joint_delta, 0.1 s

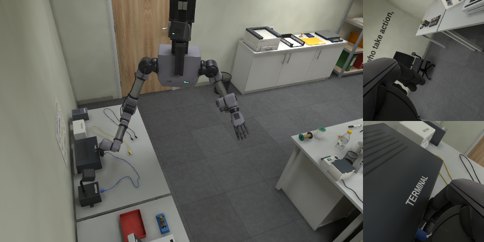R joints 9 21 55 -1 -96 153, 297 -553 48, 4 -12 -99, -94 -34 0, 15, tips 13 31 124, 22 61 126, 5 61 126, -12 43 56, -28 40 51. L joints -2 32 142 4 -95 7, 416 401 427, 14 40 -90, -99 3 -14, 96, tips 15 12 123, 26 -105 124, 5 -106 125, -16 -106 122, -40 -102 103. Torso joints 602. Base. Camera 1618 -52 1535, -76 5 -65, 1 100 6

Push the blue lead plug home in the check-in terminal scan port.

R499500502501498500502t500498500i500502500m500502500r500500500l500500501 L500501500500500501500t500500500 B500500500
